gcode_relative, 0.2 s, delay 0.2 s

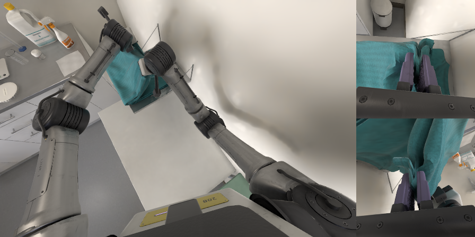R 590 25 539, 55 29 -78, -20 96 21, 9. L 782 100 533, 74 1 -68, 17 -97 16, 10. Base. Head -14 72. Camera 210 -12 961, 30 -7 -95, -23 -97 0

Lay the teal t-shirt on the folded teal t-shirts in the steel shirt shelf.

T1 G91 G1 X2.8 Y-4.7 Z-6.6 A-0.5 B0.2 C-0.8 S4.6
T2 G91 G1 X2.5 Y-4.9 Z-5.2 A-0.7 B-0.3 C-0.1 S5.8
